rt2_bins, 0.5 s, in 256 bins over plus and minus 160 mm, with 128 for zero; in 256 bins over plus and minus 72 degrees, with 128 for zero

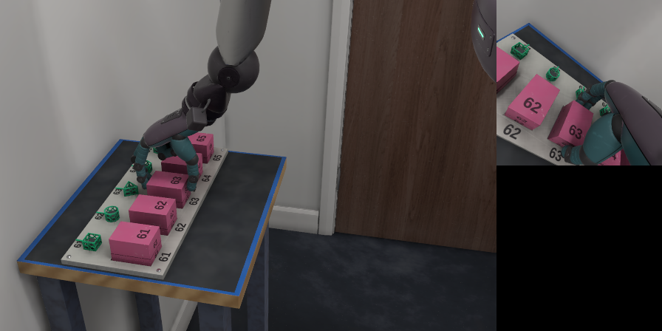R 587 5 34, 0 1 -100, 100 1 0, 61, tips 14 9 124, 24 85 125, 7 85 125, -10 42 56, -22 41 51. Base. Camera 260 761 572, 21 -82 -53, -97 -24 -1

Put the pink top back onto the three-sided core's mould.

0 125 126 170 128 128 128 61 128 124 128 128 133 128 128 133 128 128 128 133 128 127 132 128 128 128
